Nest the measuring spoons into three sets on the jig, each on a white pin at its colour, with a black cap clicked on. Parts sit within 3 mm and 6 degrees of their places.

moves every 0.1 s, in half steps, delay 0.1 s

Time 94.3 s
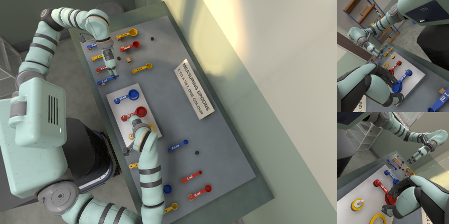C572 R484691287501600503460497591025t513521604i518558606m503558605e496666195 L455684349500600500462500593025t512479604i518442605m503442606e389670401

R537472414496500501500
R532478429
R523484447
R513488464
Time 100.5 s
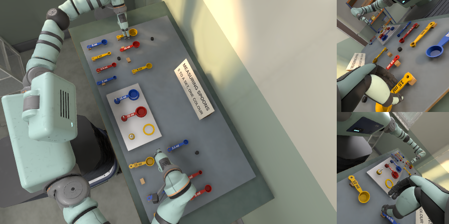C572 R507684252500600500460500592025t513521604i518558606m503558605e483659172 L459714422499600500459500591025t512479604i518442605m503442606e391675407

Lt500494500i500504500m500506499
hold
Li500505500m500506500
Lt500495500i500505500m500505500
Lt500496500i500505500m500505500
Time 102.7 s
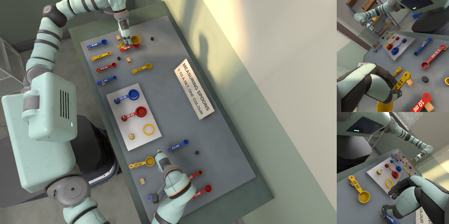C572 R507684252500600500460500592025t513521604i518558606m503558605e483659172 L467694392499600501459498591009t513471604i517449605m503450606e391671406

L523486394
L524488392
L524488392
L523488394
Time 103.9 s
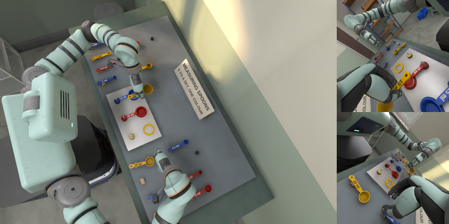C572 R508684252500600500460500592025t513521604i518558606m503558605e483659172 L483688325499600501459499591009t513471604i517449605m503450606e431675391

L521488399
L520490409
L514490424
L511492440
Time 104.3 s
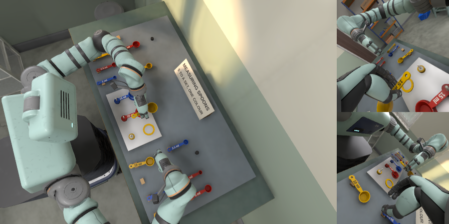C572 R508684252500600500460500592025t513521604i518558606m503558605e483658172 L489685300499600501459499591009t513471604i517449605m503450606e445672377

L509494457
L505494474
L500496487
L498496495t500488496m500506497
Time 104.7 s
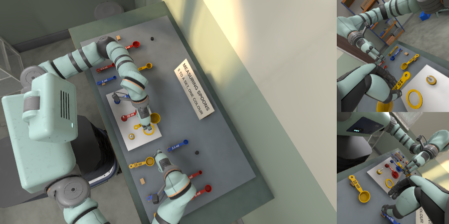C572 R508684252500600500460500592025t513521604i518558606m503558605e483658172 L491684290499600501459499591009t513471604i517449605m503450606e450670369

L498496499499500497500
hold
hold
hold
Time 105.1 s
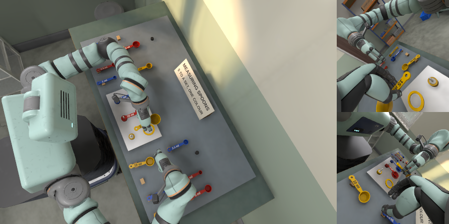C572 R508684252500600500460500592025t513521604i518558606m503558605e483659172 L491684289500600500459500591009t513471604i517449605m503450605e450670369

hold
L497498503
L496498505
hold
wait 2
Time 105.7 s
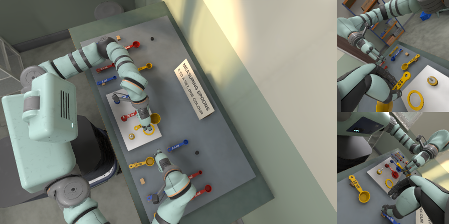C572 R508684252500600500460500592025t513521604i518558606m503558605e483658172 L491684290500600500459500591009t513471604i517449605m503450605e450670369

B496499500
B487497502
B478495503
B477495502
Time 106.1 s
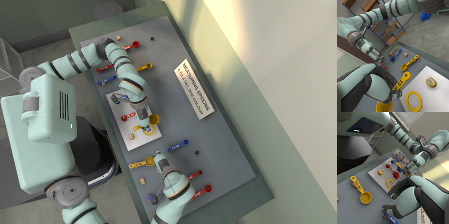C572 R505685251499600500459500591025t513521604i518558606m503558605e481658170 L489685289500600500459500591009t513471604i517449605m503450605e448670368

B487497501
hold
L511506510
L504502506499500502500
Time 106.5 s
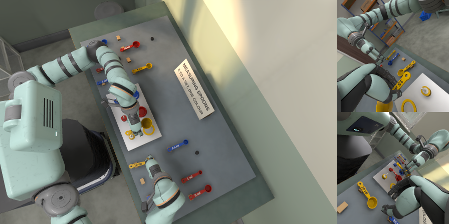C572 R500684247500600500459500591025t513521604i518558606m503558605e477659167 L484684285500600500459500591009t513471604i517449605m503450605e442671364

hold
hold
Lt499488496i501508498
hold
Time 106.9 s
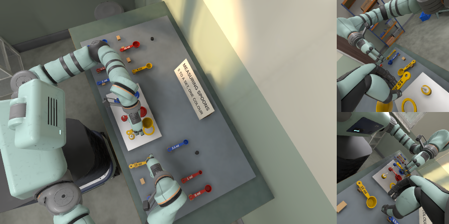C572 R500684247500600500459500591025t513521604i518558606m503558605e476658167 L483684285500600500459500591009t513471604i517449605m503450605e443670364

hold
hold
R497500490 L496506501
R499506478 L496518501
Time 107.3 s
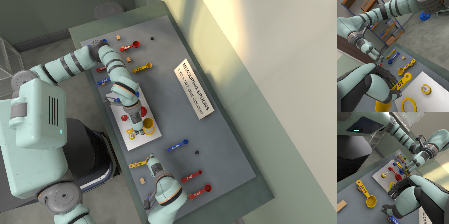C572 R501684247500600500459500591025t513521604i518558606m503558605e477659167 L484684286500600500459500591009t511472604i519450605m503450605e442670364

R503516461 L498534499
R506526443 L500546500
R507534428 L498546499
R509540421 L496538501500502500500
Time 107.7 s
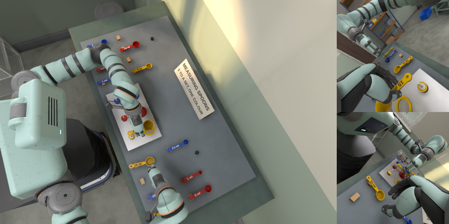C572 R502689237500600500459500591025t513521604i518558606m503558605e470656162 L484693285500600500459500591009t511472604i519450605m503450605e442675365

R507548426 L497526501
R507552439 L497514501t502488496i499506498
R505552457 L497504501
R500546477
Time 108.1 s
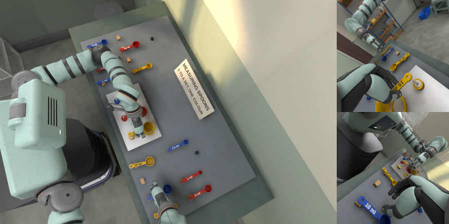C572 R505701222500600501459499591025t513521604i518558606m503558605e459651158 L484699285499600500459500591009t512472604i518450605m503450605e441680366

R499532491
R498518499
hold
hold
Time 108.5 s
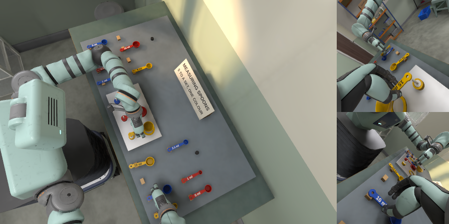C572 R505708220500600500459500591025t513521604i518558606m503558605e459651157 L484699285499600500459500591009t512472604i518450605m503450605e441680366

hold
hold
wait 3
R497504501500498500500 L498502499
R497514501 L498508499498500499500
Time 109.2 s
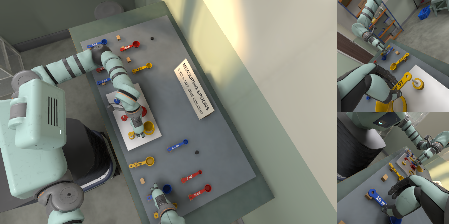C572 R505708220500600500459500591025t513521604i518558606m503558605e459651157 L484699285499600500459500591009t512472604i518450605m503450605e441680366

R497518501 L497518501497502497500
R497518501 L495526502497502497500
R497514501 L496528501
R496506499 L497528501
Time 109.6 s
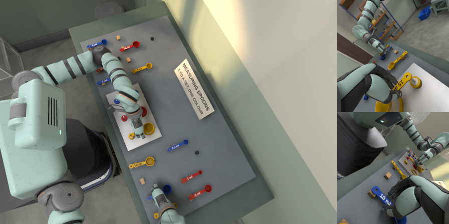C572 R505713220500600500458500591025t513521604i518558606m503558605e460652158 L484704285501600498460502592009t512472604i518450605m503450605e441684367

R496500499 L497522501
L497518501
L497512501
L498506499
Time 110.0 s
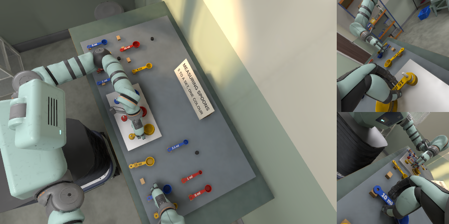C572 R505713220500600500458500591025t513521604i518558606m503558605e460652158 L484709285501600498460502592009t512472604i518450605m503450605e440688367

hold
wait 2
Rt500505500i500494500m500495500 Lt501494498i500504499m500503499
Lt499500500i500501500m500501500
Ri500493500m500495500 Lt500501500i500499500m500499500
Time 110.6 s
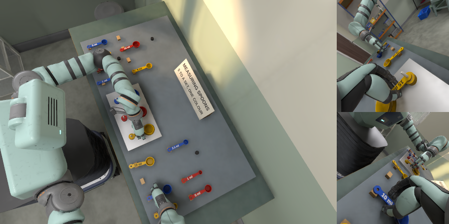C572 R505713220500600500458500591024t513521604i518558606m503558605e460652158 L484710285501600498460502592009t512472604i518450605m503450605e440688367

Rt500504500i500493500m500495500 Lt500501500i500498500m500498500
Rt500504500i500493500m500495500 Lt500501500i500497500m500497500
Rt499500500i500496499m500495500 Lt500502500i500497500m500497500
Rt500499500i500499499 Lt500505500i500495500m500494500
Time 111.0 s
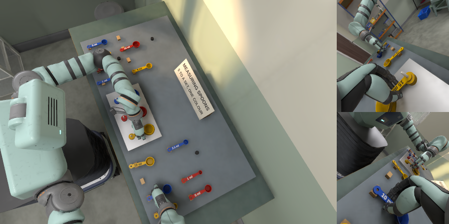C572 R505713220500600500458500591012t513526605i518550606m503551606e460652158 L484710285501600498460502592014t512474605i518448605m503448605e440688367

Rt500507498i499494498m500499499 Li500495500
Rt501514496i499492497m500499498 Lt501504500
Rt502517495i499489497m500497498
hold
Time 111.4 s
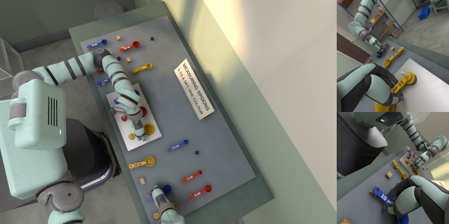C572 R505713220500600500458500591010t513526605i518548606m503549605e460652158 L484710285501600498460502592024t512479605i518442605m503442605e440688367

Ri499489496
R497490501 L497490501
R497478501 L497478501
R496458505 L494462511
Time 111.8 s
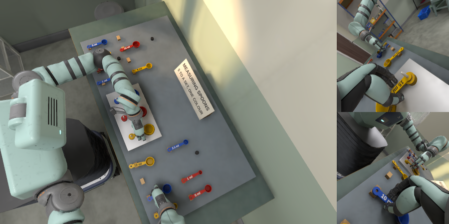C572 R505713220500600500458500591009t512527604i518548606m503549605e460652158 L484710285501600498460502592025t513480605i518442605m503442605e440688367

R493436514 L492444527
R485430537 L489444554
R472444566 L483460583
R465466587 L482478604
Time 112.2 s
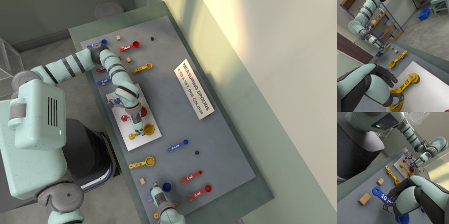C572 R504701224500600500458500591009t512527604i517548606m503549605e460651158 L483700291501600498460502592025t513480605i518442605m503442605e438682371

R462484599 L482490610500498500500
R460494605 L482496610
R458498604e573542545 L480498610502498501500
R458498606e576536559 L479498612
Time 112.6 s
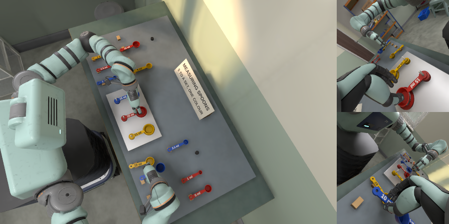C572 R496697245500600499458501591009t512527604i517548606m503549605e471658162 L479697315502600498459503591025t513480605i518442605m503442605e424682385

R457498608 L479498612501498503500
R458498606 L479498612
R458498606 L481500612502498501500
R460498607 L482498610502496501500
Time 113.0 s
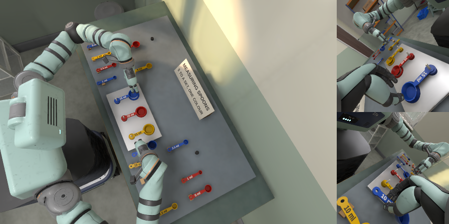C572 R487697268500600499458501591009t512527604i517548606m503549605e487665177 L475697339501600498458502591025t513480605i518442605m503442605e408680395

R460498605 L480498610
R458498604 L480498610502498501500
R458500604 L481498608
R458500604 L481498608502498501500
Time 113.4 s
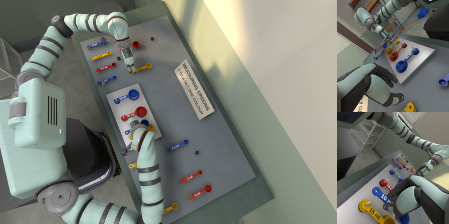C572 R480697288500600499458501591009t512527604i517548606m503549605e498668201 L471697361501600498456502590025t513480605i518442605m503442605e395677400

R460498605 L482498608
R462498599 L481502606502498501500
R466500590 L483512600
R471500575e489496577 L485524584504498501500
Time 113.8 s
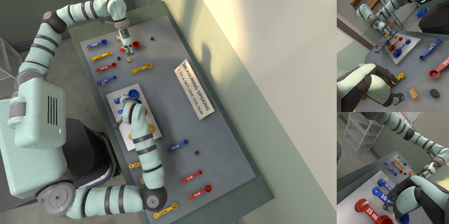C572 R470697314500600499458501591009t512527604i517548606m503549605e500668225 L467698388501600498455502589025t513480605i518442605m503442605e389673401

R477500558e489496560 L491538556
R484502539 L494540528
R490506522 L497532509
R495504509 L500514500
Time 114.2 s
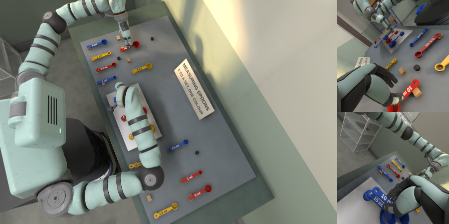C572 R465697327500600499458501591009t512527604i517548606m503549605e498667239 L465705402500600499454501589025t513480605i518442605m503442605e389674401

L499504496
hold
hold
hold
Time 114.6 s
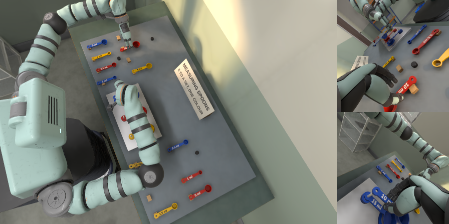C572 R464698329500600500458500591009t512527604i517548606m503549605e498667241 L465708403500600500454500589025t513480605i518442605m503442605e389675401

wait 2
R499498496 L498494493
hold
R499498496 L499496496
hold
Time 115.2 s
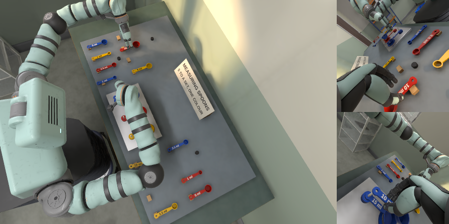C572 R464699329500600500459500591009t512527604i517548606m503549605e498667240 L465708402500600500454500589025t513480605i518442605m503442605e388675401

hold
R499500497502502501500 L497504497
R498506499501504503500 L495514496
R498516499502508505500 L497518497
R499522497504510506500 L499518497
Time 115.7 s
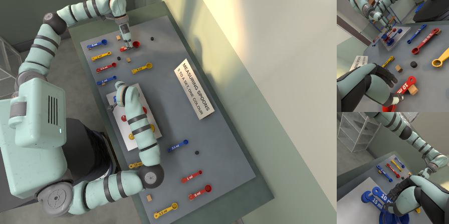C572 R464700329499600500460499592009t512527604i517548606m503549605e498668240 L465710402500600500454500589025t513480605i518442605m503442605e388676401

R499526496 L499512497
R499524497 L499506497
R499520497
R499514497
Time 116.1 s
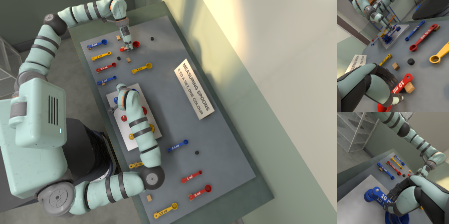C572 R464705329496600502464497593009t512527604i517548606m503549605e499673239 L465713402500600500454500589025t513480605i518442605m503442605e388677401

R499508497
R499504497
hold
hold
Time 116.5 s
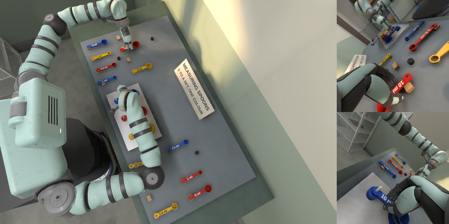C572 R464708329497600502464497593009t512527604i517548606m503549605e499675238 L465714402500600500454500589025t513480605i518442605m503442605e388677401

Rt502511497i500492497m500497499 Lt500496500i499503500m501503500
R499498497t501504499i500497499m500499500 Lt500494500i499505500m501505500
Rt500499500i500501500m500501500 Li500505500m500505500
Rt500499500i499501500m500501500 Lt500495500i500506500m500506500
Rt500498500i500502500m500502500 Lt500496500i500506500m500506500
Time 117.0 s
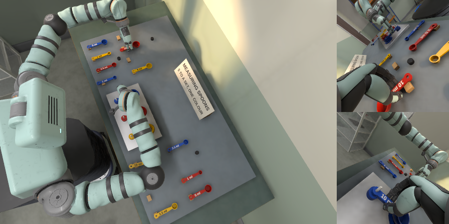C572 R464708329497600502464497593011t513526605i518548606m503550605e499675238 L465714402500600500454500589018t513476605i517445606m504445606e388677401

Rt500498500i500502500m500503500 Lt500496500i500506500m500506500
Rt500495500i500507500m500506500 Lt500499499i500502499m500501499
Rt500495500i500509499m500506500 Lt500493497i500504498m500501498
Rt500498500i500507499 Lt501487496i500506497m500502498
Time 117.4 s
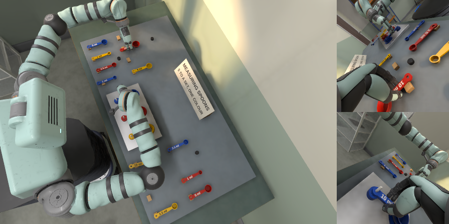C572 R464709329497600502464497593017t512523605i518552606m503553605e499675238 L465714402500600500454500589011t513474605i518450606m503450606e388677401

Lt501485495i499508497m500504498
Ri500501500
hold
R499496497
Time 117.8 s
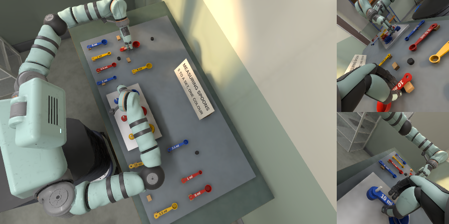C572 R464709329497600502464497593025t512520605i518559605m503558605e499675238 L465714402500600500454500589009t513472604i517450605m503450605e388677401

R499484497 L497486497
R499470496 L498470495
R503456480 L500446489
R508448460500502500500 L501430479
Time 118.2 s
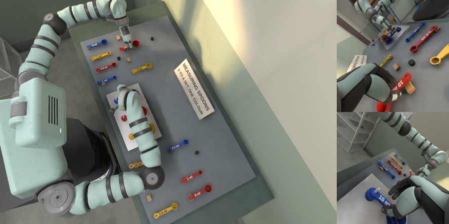C572 R464706329496600502464497593025t512520605i518559605m503558605e499673238 L464711402500600500454500589009t513472604i517450605m503450605e388676401

R517458430 L502434452
R523476406500504500500 L505448427
R527490395498506499500 L507468409500502500500
R528496391496506499500 L509486397
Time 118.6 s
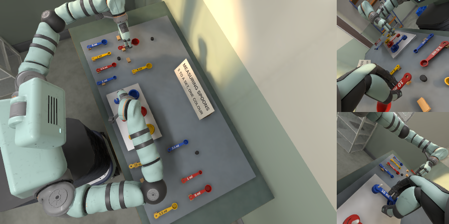C572 R468697315497600503466496594025t512521605i518559605m503558605e501670225 L465698393500600500454500589009t513472604i517450605m503450605e388672401

R526498391498504499500e485494382 L509494393498502499500
R526498391498504499500 L509496393498502499500
R526498391496506499500 L507498392498502499500
R526498391496506499500 L509498391498502499500
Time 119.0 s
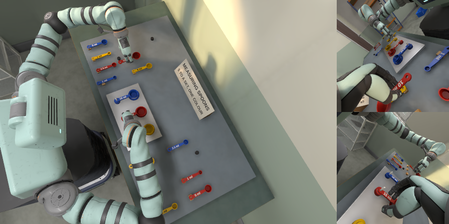C572 R474697295498600502469497595025t512521605i518559605m503558605e498668199 L468697373500600500455500589009t513472604i517450605m503450605e391674400

R526498391498504499500 L509498391
R528500393498504499500 L509498393498502499500
R527508395496504499500 L509498393498504499500
R524518402496504499500 L508498395
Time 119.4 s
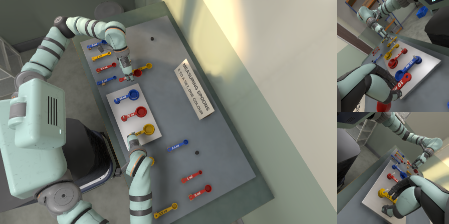C572 R480697271499600502473498596025t512521605i518559605m503558605e484664173 L470697349500600500456500590009t513472604i517450605m503450605e401678398

R517532428498504499500 L507498396
R510542455 L509496399498502499500
R504536476 L508498407
R501522492 L506498419
